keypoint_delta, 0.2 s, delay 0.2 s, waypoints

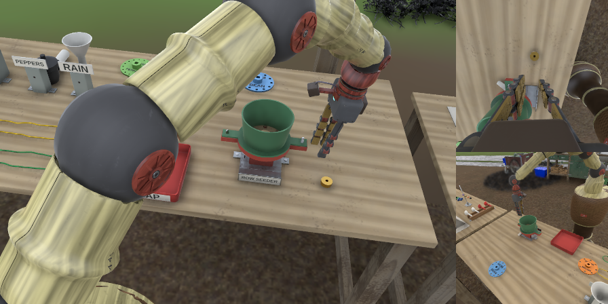R 275 680 718, -11 99 5, -3 5 -100, 32. Camera 829, 4 71 71, 100 -5 0

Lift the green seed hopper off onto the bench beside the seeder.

R417439504521499505517503515
